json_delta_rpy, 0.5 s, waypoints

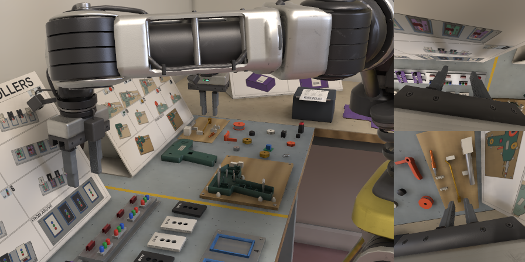R 577 -292 44, 4 -11 -99, 95 32 0, 22. L 475 278 100, 0 0 -100, 11 -99 0, 52. Base. Camera -163 810 495, 54 -76 -36, -82 -58 -1

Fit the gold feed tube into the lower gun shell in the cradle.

{"right": {"position": {"x": 0.6, "y": -0.2, "z": -16.7}, "rotation": {"roll": 1.0, "pitch": -0.2, "yaw": 0.6}}, "left": {"position": {"x": -0.1, "y": 0.0, "z": 0.3}}, "base": {"forward": -0.2, "left": 0.0, "turn_left": 0.0}}
